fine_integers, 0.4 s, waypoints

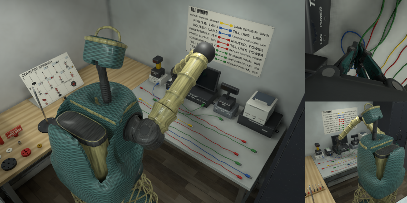R 748 15 58, 0 0 -100, -99 10 0, 3. Base. Camera -584 -715 1314, 62 44 -65, 56 -83 -3
74755,1494,5810,21023,-23333,-89,254,0,0,0

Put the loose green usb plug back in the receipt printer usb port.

71852,-7113,13359,24323,-19803,-48,22,0,0,4
